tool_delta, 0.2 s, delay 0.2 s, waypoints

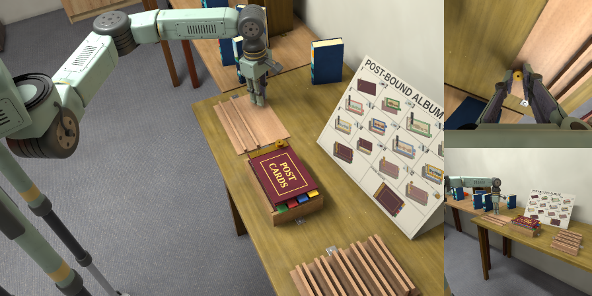R -6 788 970, 0 100 0, -66 0 -75, 18. Camera 817, -11 71 70, 99 15 0

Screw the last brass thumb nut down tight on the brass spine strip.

R507511461500500462482
